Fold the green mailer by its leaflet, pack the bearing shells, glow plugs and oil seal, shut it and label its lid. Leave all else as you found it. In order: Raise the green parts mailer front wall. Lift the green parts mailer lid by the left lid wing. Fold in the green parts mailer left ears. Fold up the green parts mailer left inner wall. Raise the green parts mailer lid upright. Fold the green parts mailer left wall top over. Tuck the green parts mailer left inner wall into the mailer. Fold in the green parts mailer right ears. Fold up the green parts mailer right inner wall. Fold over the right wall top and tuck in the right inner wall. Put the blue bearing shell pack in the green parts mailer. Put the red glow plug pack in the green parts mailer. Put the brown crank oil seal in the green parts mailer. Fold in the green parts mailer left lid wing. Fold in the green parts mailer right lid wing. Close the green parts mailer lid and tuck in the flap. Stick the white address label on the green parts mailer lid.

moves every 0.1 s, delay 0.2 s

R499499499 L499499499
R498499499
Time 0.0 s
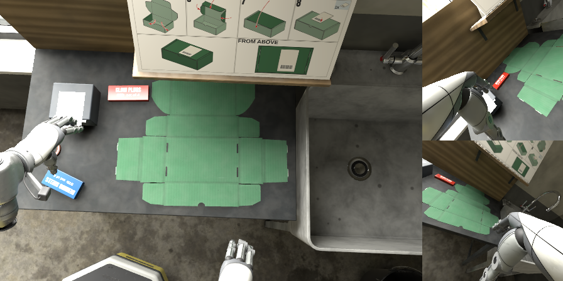C578 R511718221500600500535500594104t509490633i525612635m507613635r489613631e554703138 L411723294500600500465500406104t509510633i525388635m507387635r489387631e320709270

R495501498500500502500
R490503497499500505500
R485505495498500509500e501505500
R479506493497501514500e501504497
R474507491496501518500e501507497
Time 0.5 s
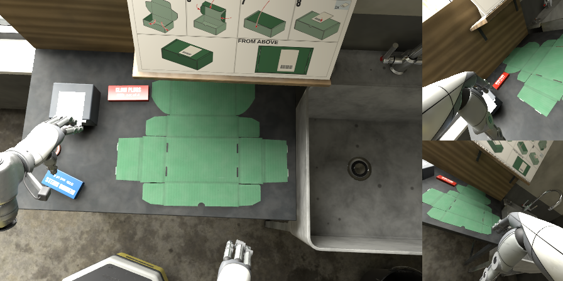C578 R509719221496600499535502594104t509490633i525612635m507613635r489613631e554704138 L411723294500600500465500406104t509510633i525388635m507387635r489387631e320709270

R469507489494502521500e501510500
R463505486492503525500e502510497
R459501483490505529500e501509496
R457496481487507533500e501511495
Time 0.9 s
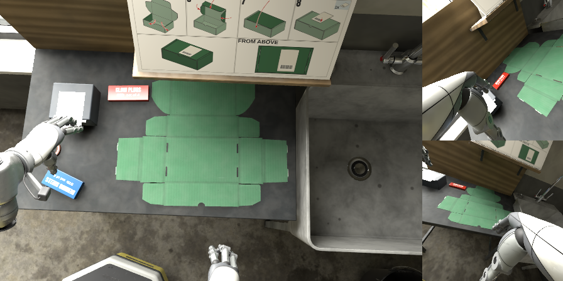C578 R497722217472596494535516592104t509490633i525612635m507613635r489613631e554706137 L411723294500600500465500406104t509510633i525388635m507387635r489387631e320709270

R457490480484509537500e501516494
R459482480480511540500e500517494
R462474482476512542500e501515492
R468467485471514543500e500515491
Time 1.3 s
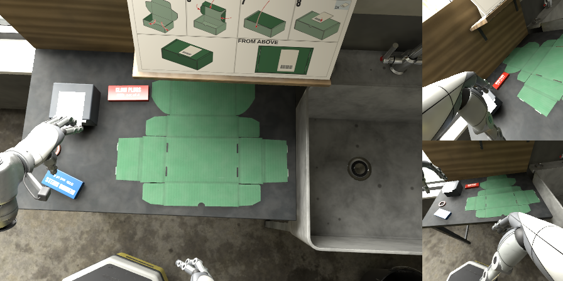C578 R477720210431571484529547584104t509490633i525612635m506613635r489613631e554710134 L411723294500600500465500406104t509510633i525388635m507387635r489387631e320709270

R476461490465515545500e500516492
R487456498460516546500e499518491
R499455507455517547500e499519487
R510458515451516548500e498517487
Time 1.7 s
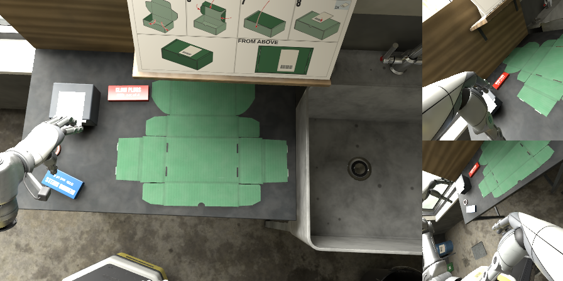C578 R462704204401509486501585552104t509490633i525612635m506613635r489613631e554715130 L411723294500600500465500406104t509510633i525388635m507387635r489387631e320709270

R522465524446514548500e498518487
R531472531443512548500e497515488
R537482537442510548500e498515486
R541486545445512547500e498510492
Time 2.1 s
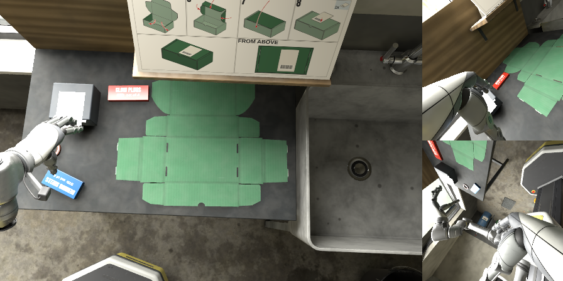C578 R467684212420447527444583494104t509490633i525612635m506613635r489613631e553720124 L411723294500600500465500406104t509510633i525388635m507387635r489387631e320709270

R542490553451516542500e499507501
R539493554459519533500e501499507
R535501549463520527500e502497510
R531507541464519524500e502492511
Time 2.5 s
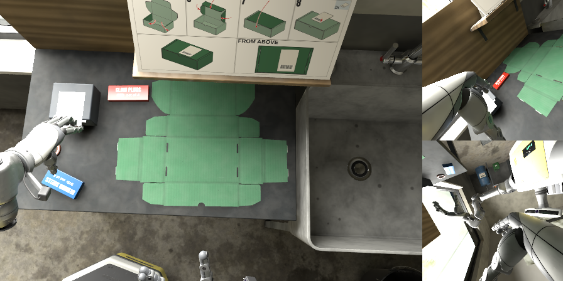C578 R486677233468452582405510469104t509490633i525612635m506613635r489613631e552723121 L411722294500600500465500406104t509510633i525388635m507387635r489387631e320708270

R526514531462517523500
R520522520460515523500e501485508
R513529509459513521500e501483505
R505533499459510519500e501482503
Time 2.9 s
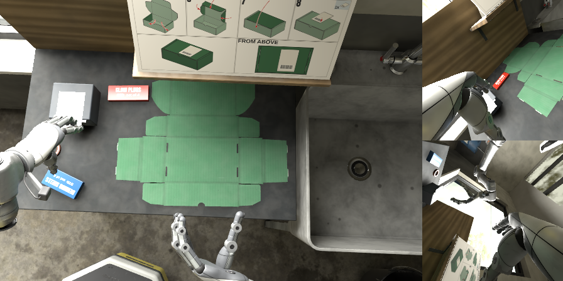C578 R502683252502498600406465501104t509490633i525612635m506613635r489613631e553718124 L411723294500600500465500406104t509510633i525388635m507387635r489387631e320709270

R498535488460509517500e500482503
R494535480462508514500e499480502
R490532473464506511500e499481502
R488530467466505508500e499485502
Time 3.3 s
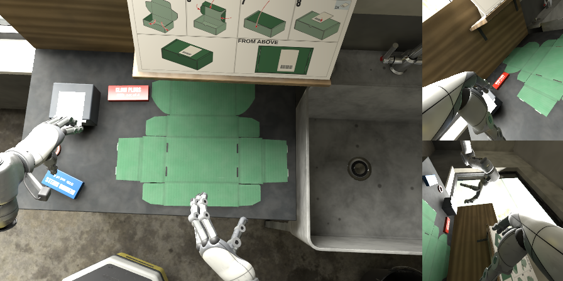C578 R506699253509556582423451541104t509490633i525612635m506613635r489613631e553711125 L411723294500600500465500406104t509510633i525388635m507387635r489387631e320709270

R488526464468504506500e499486502
R488522463471503505500e499488501
R489517464474502504500e499490502
R490513466477501502500e500494504
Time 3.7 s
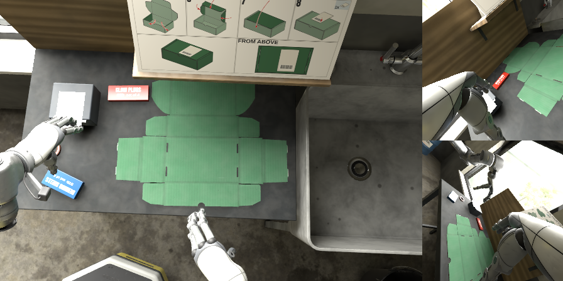C578 R501714238504589545434469568104t509490633i525612635m506613635r489613631e553704124 L411723294500600500465500406104t509510633i525388635m507387635r489387631e320709270

R492509470481501501500
R493506475485501500500
R495504480488500500500
R496502486492500500500
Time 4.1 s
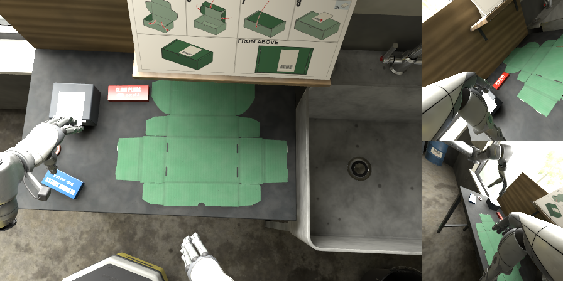C578 R497721223500599513437490577104t509490633i525612635m506613635r489613631e552699123 L411723294500600500465500406104t509510633i525388635m507387635r489387631e320709270

R498501492495500500500
hold
hold
hold
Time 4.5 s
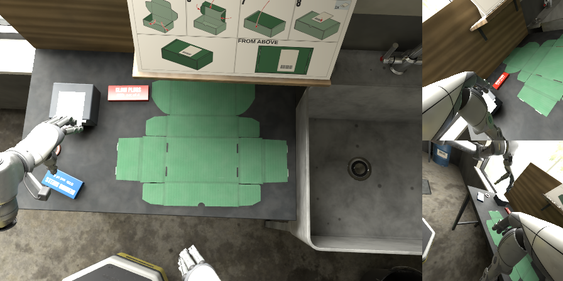C578 R495723216500600500437500578104t509490633i525612635m506613635r489613631e552697123 L411723294500600500465500406104t509510633i525388635m507387635r489387631e320709270

hold
R499499499
R498498498
hold
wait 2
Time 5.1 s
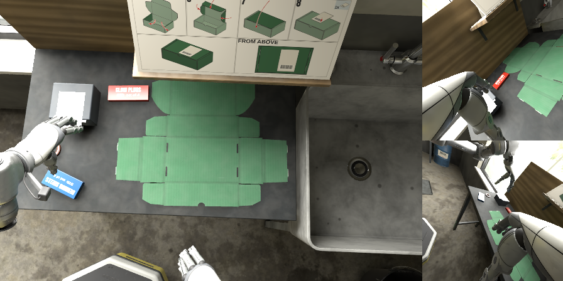C578 R495723216500600500437500578104t509490633i525612635m506613635r489613631e552697124 L411723294500600500465500406104t509510633i525388635m507387635r489387631e320709270

B501498501
B504491505
B508482510
B512473515
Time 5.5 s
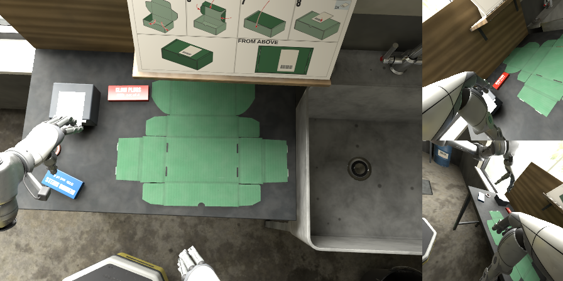C578 R495723216500600500437501577104t509490633i525612635m506613635r489613631e552697124 L411723294500600500465500406104t509510633i525388635m507387635r489387631e320709270

B516464519
B519457523
B522451526
B525445529
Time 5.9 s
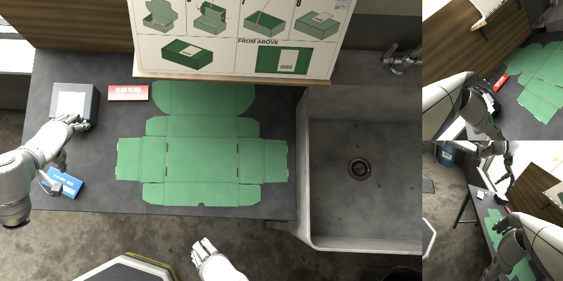C578 R503723221501600500434501575104t509490633i525612635m506613635r489613631e564697131 L416723295500600500469500405104t509510633i525388635m507387635r489387631e327709268

B527441532
B528439533
B529437534
B529437534
